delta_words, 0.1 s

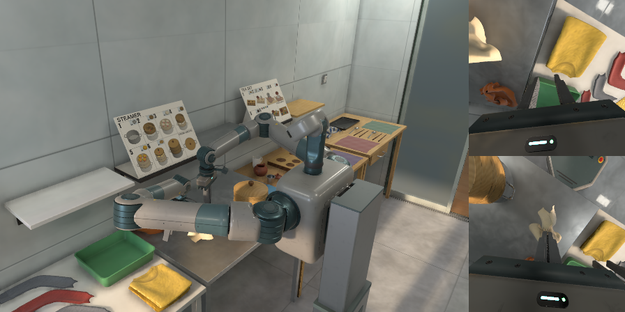R -114 906 1476, 0 100 1, -33 1 -94, 2. L -273 948 1304, -25 97 5, -17 0 -99, 40. Base. Camera 1126, 1 40 92, 100 -1 0

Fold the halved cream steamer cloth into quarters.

R right 0 close 2 L right 0 B500500500
